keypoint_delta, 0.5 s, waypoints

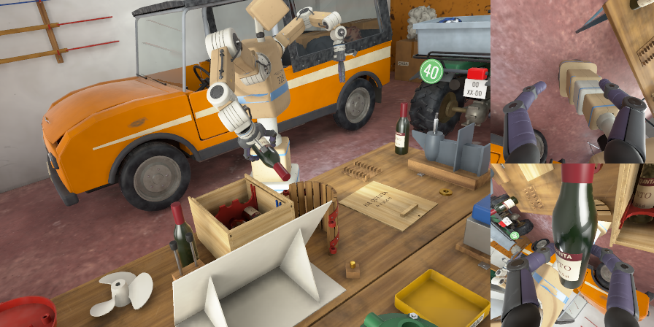R 4 449 1055, 31 74 60, -84 51 -19, 50, tips 0 -32 145, 0 35 146. L 461 440 1855, 1 98 -21, -11 -21 -97, 86, tips 0 52 146, 0 -51 147. Base. Camera 730, -6 42 91, 99 14 0

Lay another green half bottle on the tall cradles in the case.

R500499499487507497512492502t500535486i500451477 L500500499499499496500501505t500500500i500499500 B474476500
